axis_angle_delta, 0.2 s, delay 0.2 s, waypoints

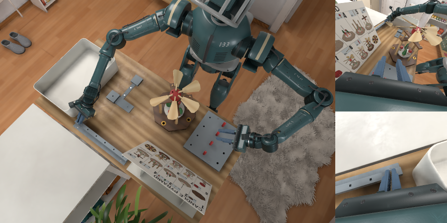R 689 -479 866, 68 -17 -71, -22 -97 2, 6. L 454 228 1069, 14 -87 -47, -99 -17 1, 29. Base. Camera 801 152 2078, -31 -17 -94, -48 88 -1

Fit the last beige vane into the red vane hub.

right position: 0.0 0.0 0.6; rotation: 0.97 -0.05 0.22 0.4; gripper: 0.0
left position: 0.0 -0.1 0.1; rotation: 0.78 -0.22 0.59 0.4
base: 0.0 0.0 0.0
